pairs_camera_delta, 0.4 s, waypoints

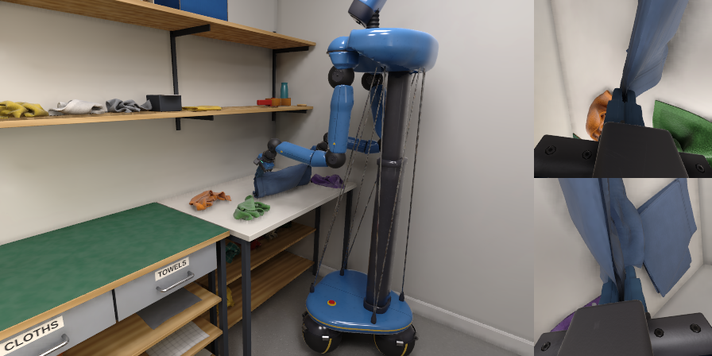R 265 -85 2033, -48 68 55, -51 -73 46, 9. L -48 -18 1779, -39 66 64, 51 73 -45, 4. Base. Camera 1383, 1 -97 -25

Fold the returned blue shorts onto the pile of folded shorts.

R: position x=+26 y=+44 z=-20 rotation rx=-2.8 ry=+0.3 rz=-2.7 grip=-1 | L: position x=+26 y=+45 z=-20 rotation rx=-3.1 ry=+0.6 rz=-2.4 grip=-4
